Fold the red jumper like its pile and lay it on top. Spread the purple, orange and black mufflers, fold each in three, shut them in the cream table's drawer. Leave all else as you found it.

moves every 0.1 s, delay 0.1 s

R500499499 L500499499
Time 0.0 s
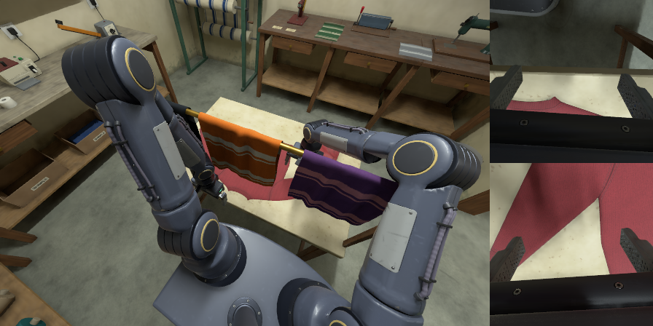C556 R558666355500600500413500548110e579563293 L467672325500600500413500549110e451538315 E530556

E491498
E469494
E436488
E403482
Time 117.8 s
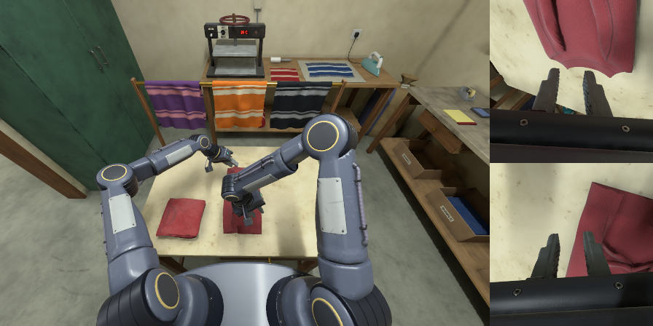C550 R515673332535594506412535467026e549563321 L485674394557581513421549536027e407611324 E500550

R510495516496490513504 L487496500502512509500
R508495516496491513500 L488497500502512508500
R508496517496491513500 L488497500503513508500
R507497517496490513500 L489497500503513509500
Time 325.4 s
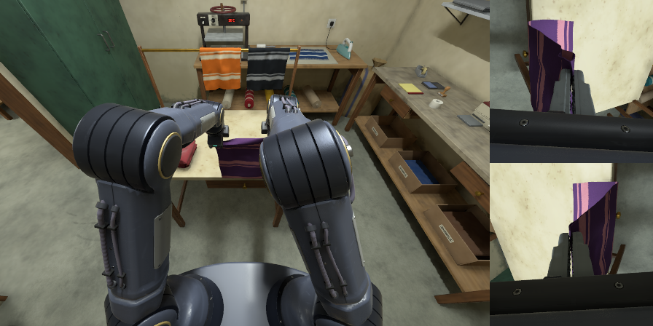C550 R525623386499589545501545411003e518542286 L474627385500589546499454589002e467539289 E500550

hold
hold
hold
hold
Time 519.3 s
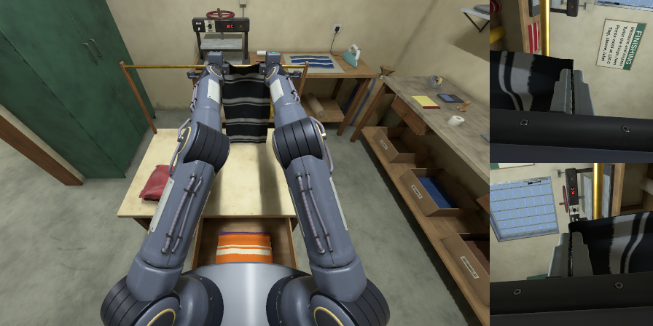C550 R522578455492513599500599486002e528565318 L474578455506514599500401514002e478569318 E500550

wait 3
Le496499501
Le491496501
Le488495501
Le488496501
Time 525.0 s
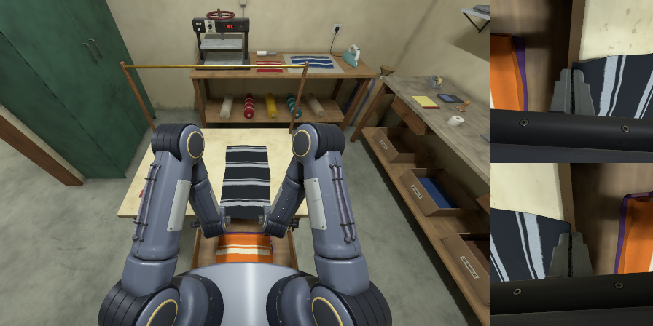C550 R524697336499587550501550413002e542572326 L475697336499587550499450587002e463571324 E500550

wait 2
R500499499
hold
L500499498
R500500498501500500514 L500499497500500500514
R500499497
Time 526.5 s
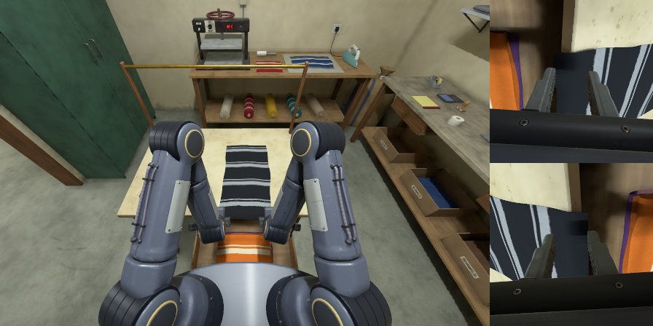C550 R524688335499580560501560420036e540568324 L475688335499580559499441580036e463567321 E500550

hold
R500498500
hold
hold
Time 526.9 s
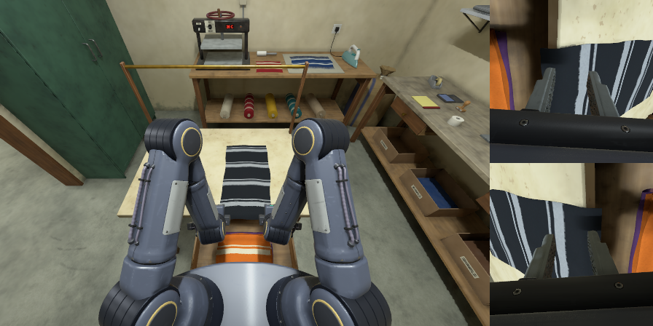C550 R524686336499579562501562421036e540566323 L475686335499579561499439579036e463565321 E500550

B495500500
B482500500
B467501500
B455501500
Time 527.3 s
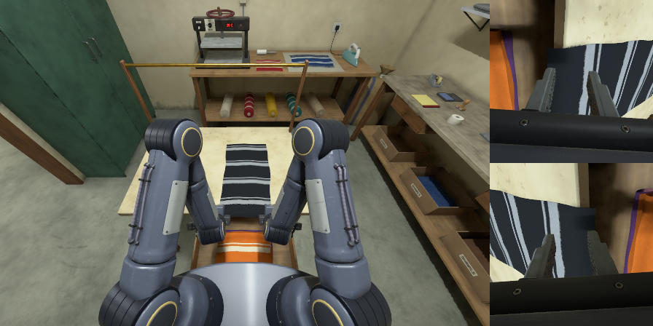C550 R524686335499579561501561421036e540566321 L475686334499579561499439579036e463565319 E500550

B446501500
B442500500
B446500500
L500500502 B452501500
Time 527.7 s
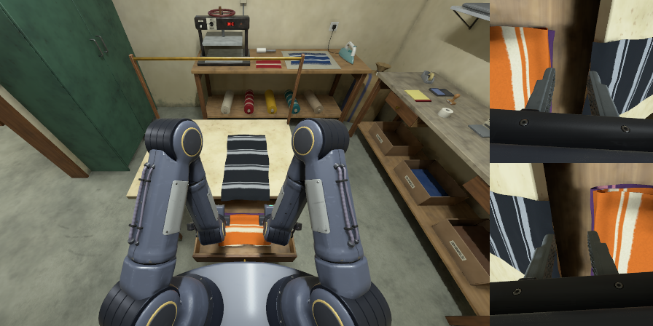C550 R524685336499579562501562421036e540566326 L475686335499579562499438579036e463565324 E500550

B464501499
B478500499
hold
hold
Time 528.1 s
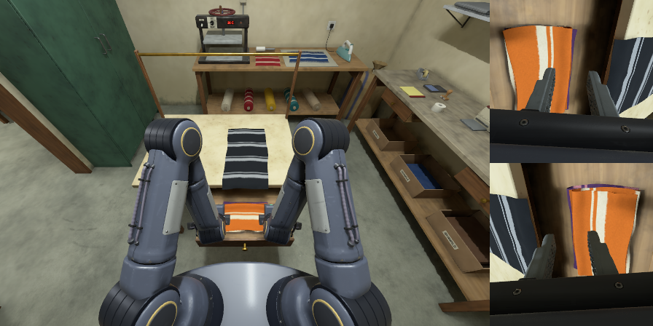C550 R524685337499579562501562421036e540566324 L475685336499579562499438579036e463565322 E500550

hold
hold
hold
R500500506503500500500 L501500506503500500500
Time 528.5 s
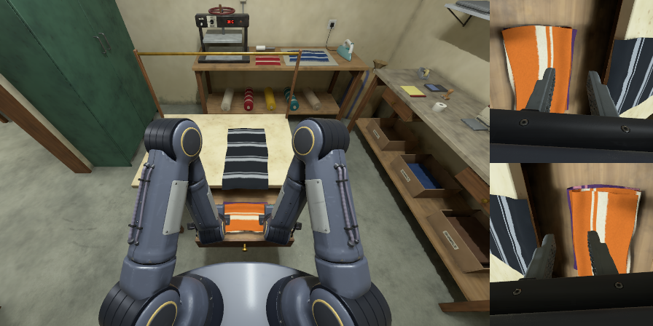C550 R524686336499579562501562421036e540566323 L475686336499579561499439579036e463565321 E500550

R500502516507500500500 L501502516507500500500
R501504524511500500500 L500504523511500500500
R501505528513500500500 L500505527513500500500
R501506529514500500500 L501506528514500500500
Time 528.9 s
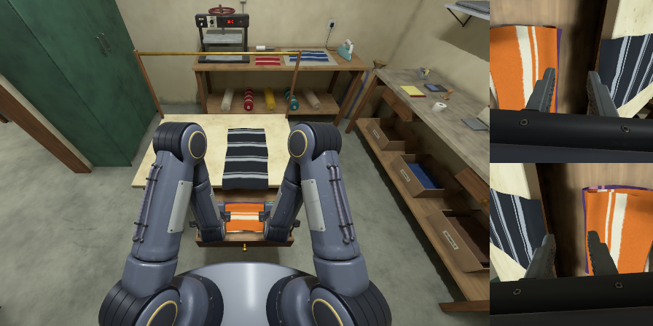C550 R524687346499569572501572431036e538573326 L475687345499569572499428569036e465572324 E500550

R501506527514500500500e496529513 L501506527514500500500
R501506525514500500500 L501506526514500500500
R501506524515500500500 L501507524515500500500e506532512
R500507522515500500500 L500507522515500500500
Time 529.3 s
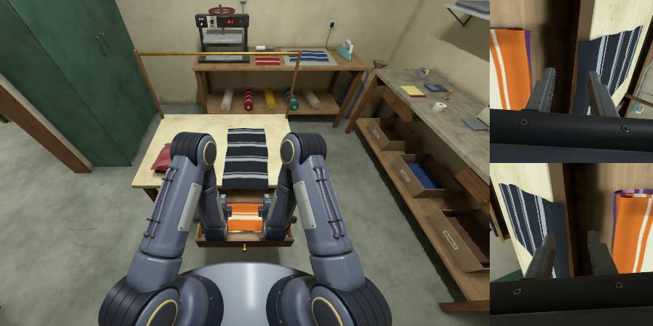C550 R525690357499553585501585447036e535586331 L475690357499553585499415553036e469585329 E500550

R499508520514500500500 L499507520514500500500
R500508519514500500500 L500508519514500500500
R500508518514500500500 L500509518514500500500
R500510517514500500500 L500510517515500500500
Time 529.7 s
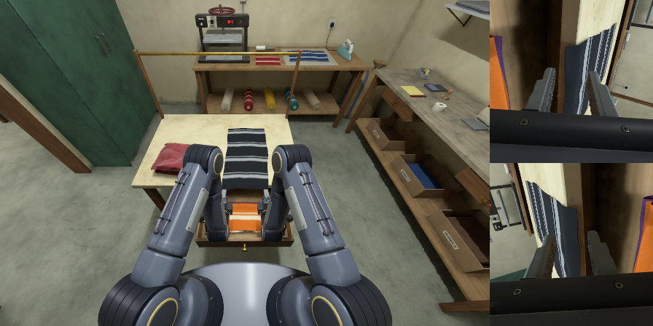C550 R524694366499534594501594466036e532600334 L475694365498534594500406534036e472599332 E500550

R500510515514500500500 L500510515514500500500
R500508510511500500500 L500508510511500500500
R500505506508500500500 L500505506508500500500
R500502503504500500500 L500502502
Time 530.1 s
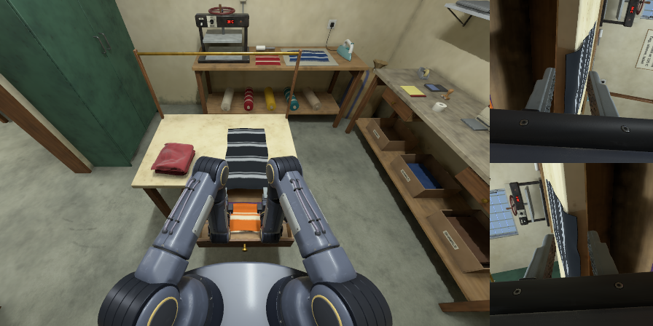C550 R524698371499519598500598481036e529612334 L475698370498518598500402518036e474612333 E500550

hold
hold
hold
R500500507 L500501508
R500501516500500500497e506500502 L500501517501500500497
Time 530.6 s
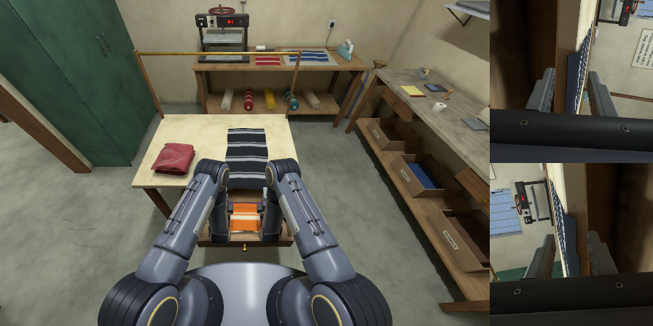C550 R524698372499518598500598482036e529612334 L475698371498518598500402518036e474612333 E500550

R500501519 L500500519
R500499515 L500499515
R500496508500500500494 L500496508500500500495
R500493503500500500489 L500493503500500500489
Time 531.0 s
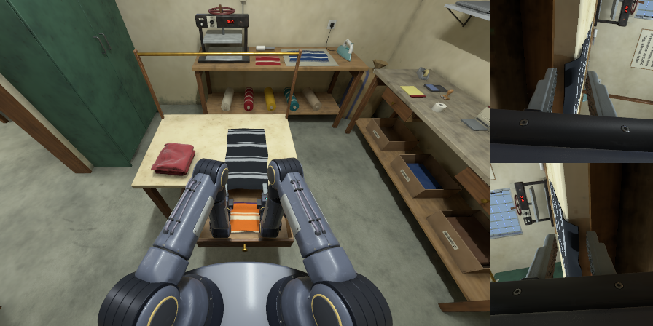C550 R524699379499517598500598483028e531612335 L475699378498517599500401517028e473612333 E500550

R500493499 L500493498
R500493497500500500492 L500494496500500500492
R500496496 L500496496
R500499496501500500486 L500498497500500500486
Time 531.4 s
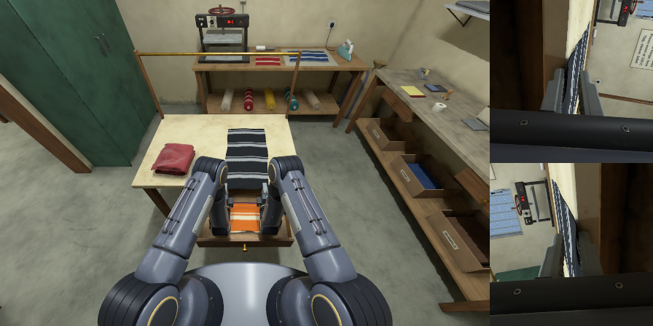C550 R524696379499518598500598482014e531609335 L475696378498517599500401517014e474610333 E500550

R500502496 L500502497
R500504496500500500500 L500505497
R500504497 L500504497
hold
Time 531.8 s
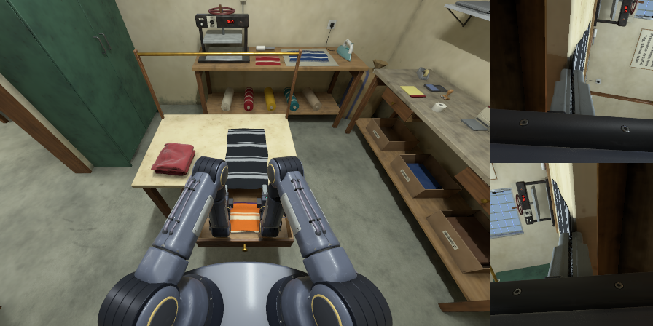C550 R524698377499517598500598483002e531611335 L475698377498517599500401517002e474611333 E500550

hold
hold
R500492501 L500492501499500500500e495491501
R500483503499500500500 L500484502498500500500
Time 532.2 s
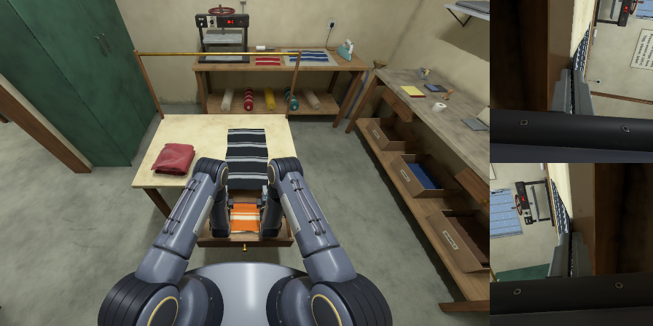C550 R524697378499517598500598483002e531610335 L475697377498517598500402517002e473610333 E500550

R500475504497500500500 L500475504497500500500
R500470505497500500500 L500470505497500500500
R499468506497500500500 L500468506497500500500
R500467506497500500500 L500467506497500500500
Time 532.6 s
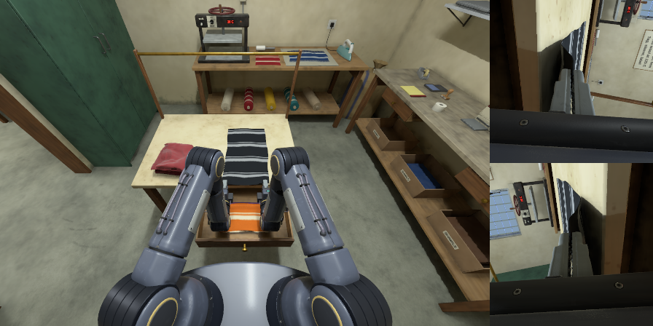C550 R524685380499521598500598479002e532595333 L475685379498522598500402522002e471595331 E500550

R500466505497500500500e511460491 L500466505497500500500
R500467504497500500500 L500467505498500500500
R500467504498500500500 L500467505498500500500
R500467505498500500500 L499467505498500500500
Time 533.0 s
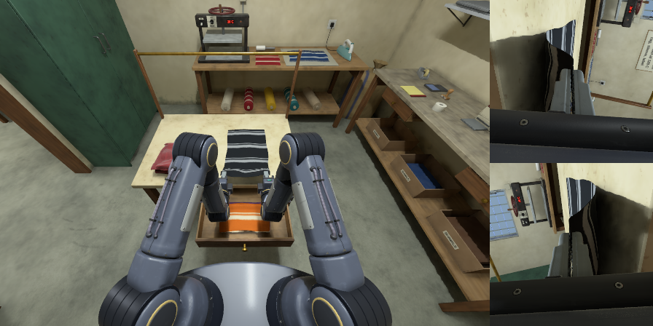C550 R524671382499526597500597474002e536579329 L475671382499525597500403525002e468578327 E500550

R500466505498500500500 L499466504497500500500e487464484
R500467504497500500500 L500467504e486466483
R500466504 L500466504498500500500
R500467504498500500500 L500467504498500500500
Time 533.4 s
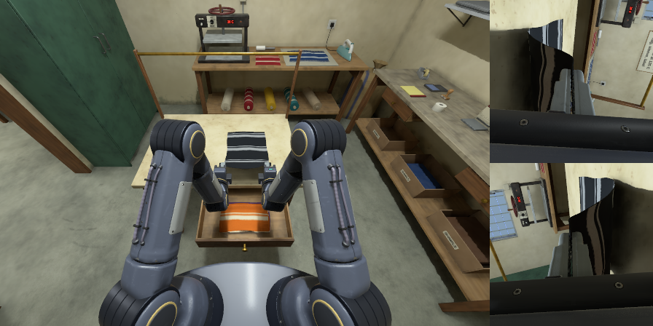C550 R524657385499529596500596471002e540564321 L475657384499529596500404529002e464564319 E500550

R500466504498500500500 L500466504497500500500
R500466503497500500500 L500466503497500500500
R500467503497500500500 L500466503498500500500
R500467503498500500500e513476476 L500467503498500500500
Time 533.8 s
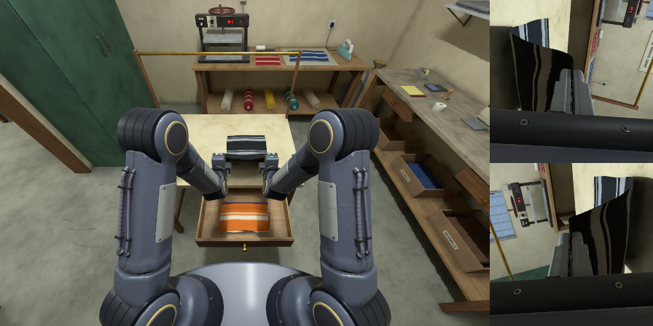C550 R524643387499533595500595467002e545551310 L475643386499532595500405532002e459551308 E500550

R500467503498500500500e513479477 L500467503498500500500
R500466502 L500466502498500500500
R500466502499500500500 L500466502
R500466502499500500500 L500466502499500500500
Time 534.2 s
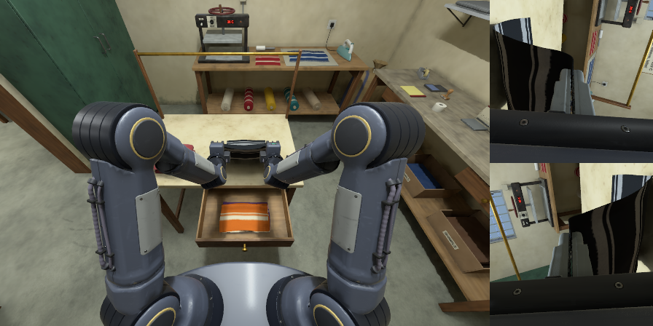C550 R524630388499535594501594465002e550543300 L475629387499535594500406535002e455542297 E500550

R500465502 L500466502e489486476
R500466501499500500500 L500466502499500500500e489488477
R500466501 L500466501
R500466501499500500500 L500466501499500500500
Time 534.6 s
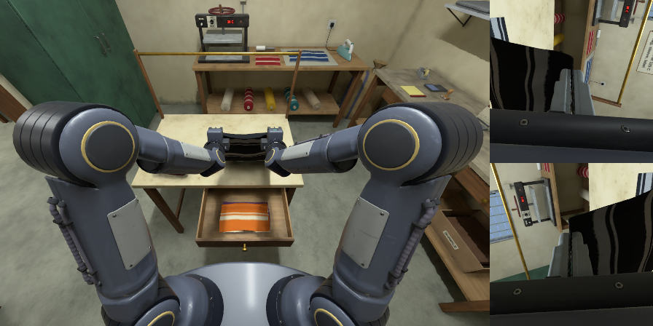C550 R524615389498536593501593464002e553536289 L475615389499536593500407536002e450536287 E500550

R500467500 L499467500
R500466500499500500500 L500465500499499500500
R500464499 L500463498
R500463497 L500464496
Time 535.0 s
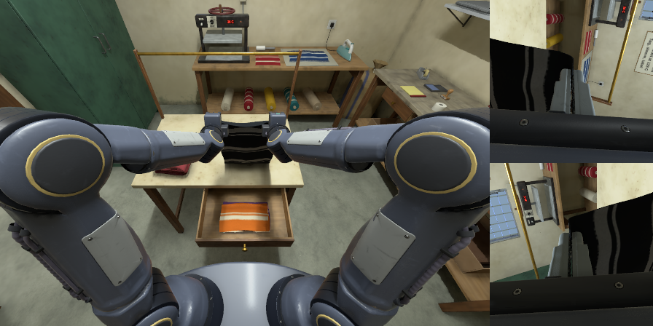C550 R524601390498537593501593463002e555533279 L475600389498537593499407537002e449532277 E500550

R500479492499500500500 L500480492499500500500
R500500487498501500500 L500499487498500500500
R500517483497501500500 L500516483497500500500
R500525479496500500500 L500526480496500500500
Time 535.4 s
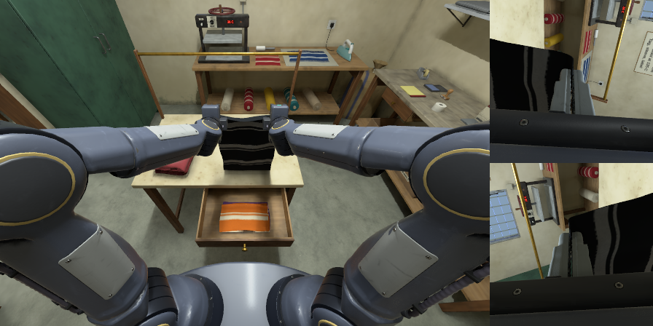C550 R524598385499540592500592460002e557531275 L475598384499540592499408540002e447531272 E500550

R500529478496500500500 L499530478496500500500
R501528479496500500500 L500528479496500500500
R500522483497500500500 L500521483497500500500
R500513487498500500500 L500514487
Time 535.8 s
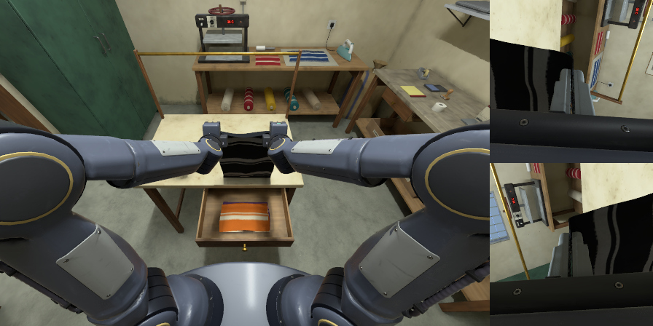C550 R524609377499544590500590456002e557531275 L475609376499544590499410544002e447531273 E500550

R500506492 L500507492499500500500
hold
R500500499
hold
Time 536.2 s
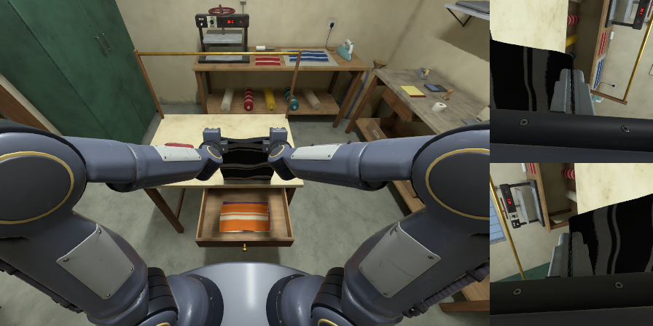C550 R524611375499545589500589455002e557531275 L475611375499545589499411545002e447531273 E500550

hold
hold
hold
hold
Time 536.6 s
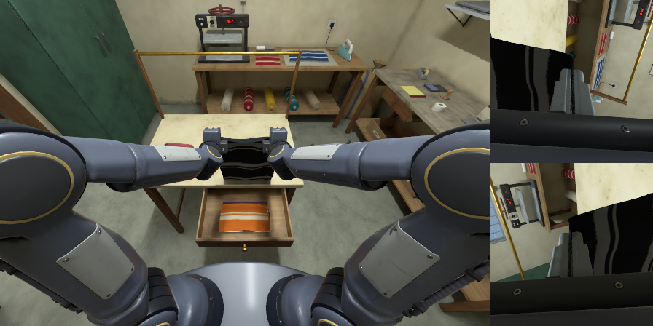C550 R524611375499545589500589455002e557531275 L475611375499545589499411545002e447531273 E500550

hold
hold
hold
hold
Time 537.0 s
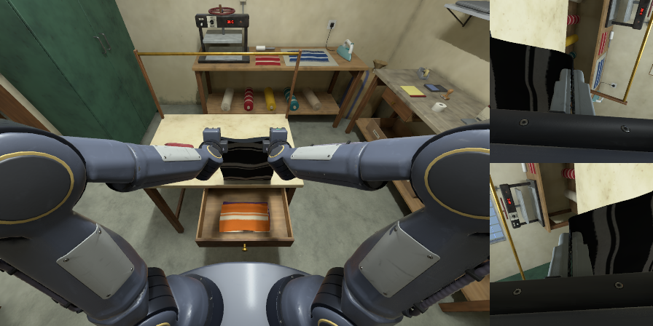C550 R524611375499545589500589455002e557531275 L475611375499545589499411545002e447531273 E500550

hold
hold
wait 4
R500504498498500500500 L500504498498500500500
R500509499496500500500 L500510499496500500500
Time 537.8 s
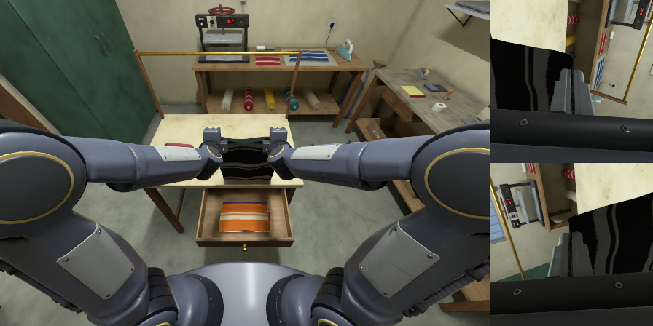C550 R524612375499545589500589455002e557531275 L475611375499545589499411545002e447531273 E500550

R500514503495500500500 L500514503495500500500
R500516507496500500500 L500515507496500500500
R500515511497500500500 L499515511497500500500
R500513513497500500500e494506518 L500513513497500500500
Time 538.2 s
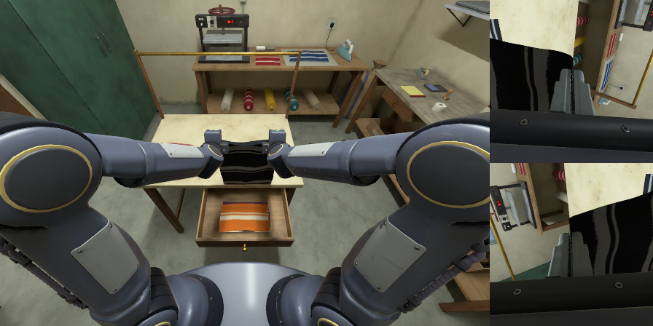C550 R524618378499551586501586449002e553533281 L475618377499551586499414551002e451532278 E500550

R500512513 L500512513497500500500
R500512514498500500500 L500512513
R500512514498500500500 L500512514499500500500
R500512514498500500500 L500512514498500500500
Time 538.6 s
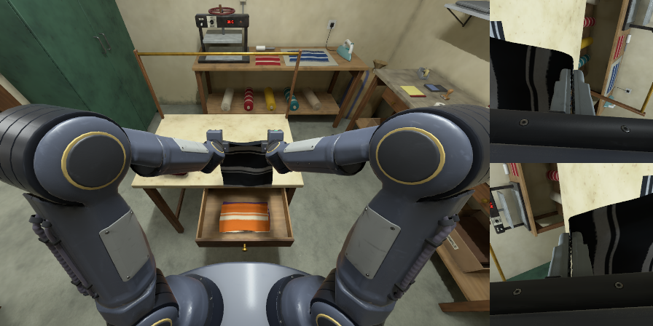C550 R524623384499554584501584446002e550536288 L475623383499554584499416554002e454535285 E500550

R500512513498500500500 L500512514498500500500
R500512513498500500500 L499512513498500500500
R500512513498500500500 L500512513498501500500
R500512513498499500500 L500513513498500500500
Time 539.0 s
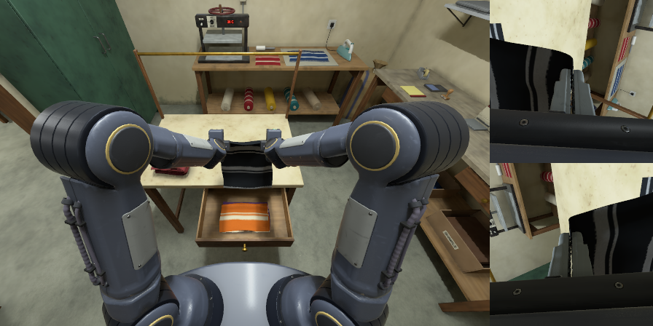C550 R524629390499556583500583444002e547539294 L474629389499556583499417556002e457539292 E500550

R500513514498500500500 L500513514498500500500e503511517
R500513513498500500500 L500512513498500500500e502511517
R500512513498500500500 L499512513498500500500e505510516
R500512513498500500500 L500512513498500500500e507511515
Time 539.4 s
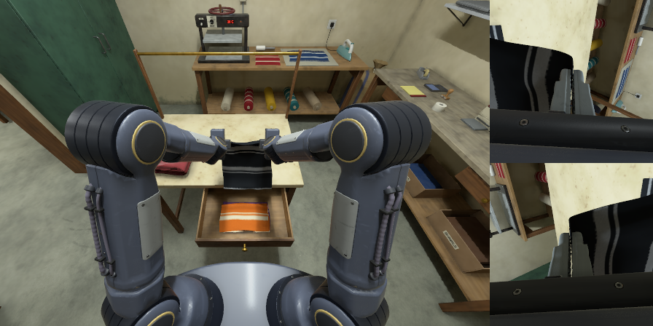C550 R524635396499559581501581441002e545543300 L474635396499559581499419559002e459543298 E500550

R500513513498500500500 L500513513498500500500e507512515
R500513513498500500500 L500513513498500500500e508512514
R501512513498500500500 L500512512498500500500e509512514
R500513512498500500500 L500513512498500500500e509513513
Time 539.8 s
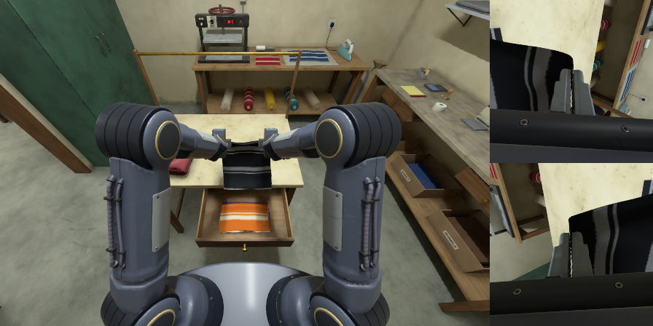C550 R524641403499562579501579438002e541548306 L474641402499561579499421561002e462548304 E500550

R500513512498500500500 L500513513498500500500e509513513
R499513512498500500500 L500513513498500500500e510514513
R500513513498500500500 L500513512498500500500e511514513
R500513511 L499513511498500500500e511514511
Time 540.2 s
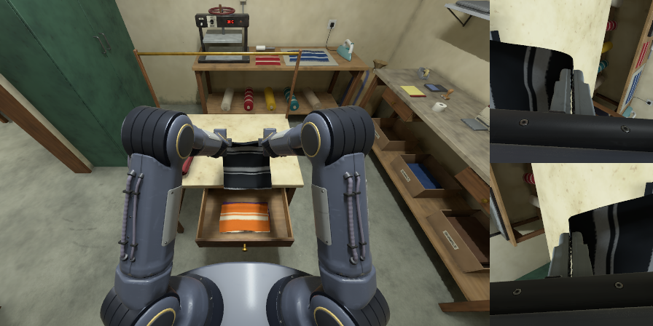C550 R524646408499564577501577436002e538552310 L474646407499564577499423564002e465552308 E500550

R500510509499500500500 L500510509e509512509
R500507506499500500500 L500507506e507509506
L499503502500500500500e504505504
Le502502502
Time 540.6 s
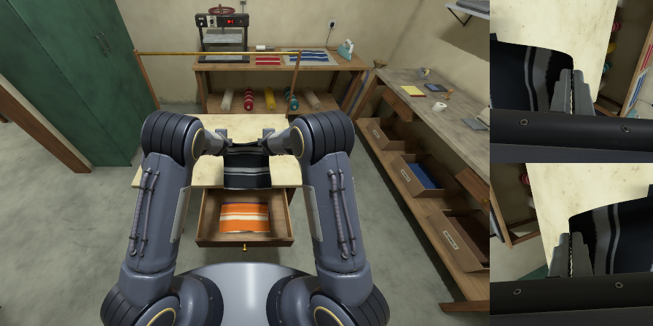C550 R524651412499565576501576435002e534556313 L474651412499565576499424565002e468557312 E500550

hold
hold
hold
hold
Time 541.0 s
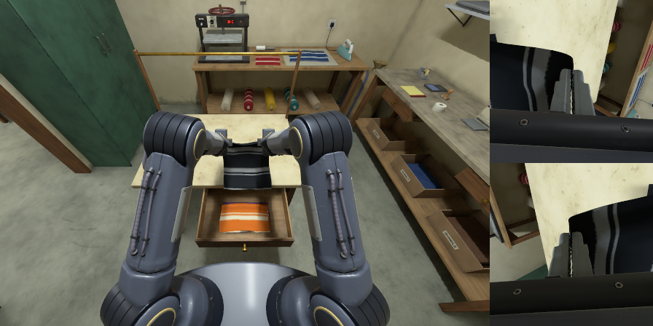C550 R524651412499565576501576435002e534557313 L474651412499565576499424565002e468557312 E500550

hold
hold
R503504498 L502504498
R505509498 L504509497
R505514497 L504514496
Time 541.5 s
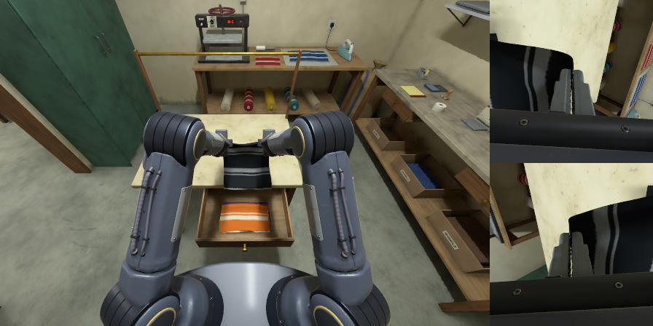C550 R525653412499565576501576435002e537557315 L475653411499565576499424565002e468558313 E500550

R504517495 L503517495
R502518493502500500500 L501518494502500500500
R501518492504500500500 L501517492504500500500e475512514
R500516489505500500500 L500515489505500500500
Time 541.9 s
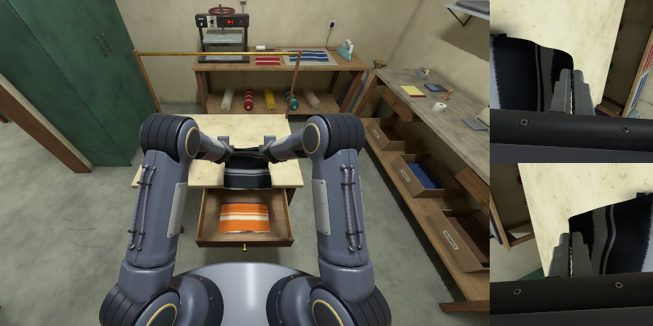C550 R526661410499563577501577437002e546562320 L476661409498563578499422563002e461562318 E500550

R499514487505500500500 L500513487505501500500
R499512485505500500500 L501512485505501500500
R500512484505499500500e514512508 L500513484505500500500
R500511484505499500500e512513508 L500512484505500499500
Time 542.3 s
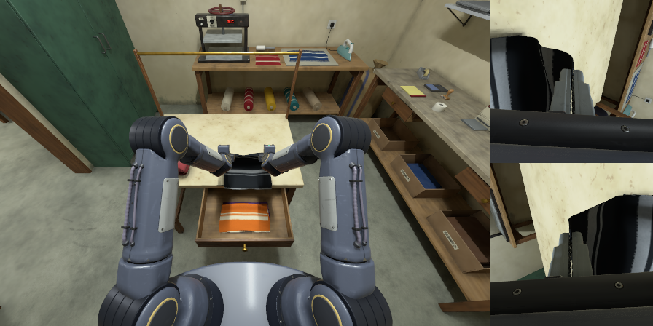C550 R526666404499557582501582443002e552566323 L476666404499557582499418557002e455565321 E500550

R500512485505500500500 L500512485505500499500
R499512484506500500500 L500512484505500500500
R500512484506500500500 L500512484506500500500
R500512484505500500500 L500511485506500500500
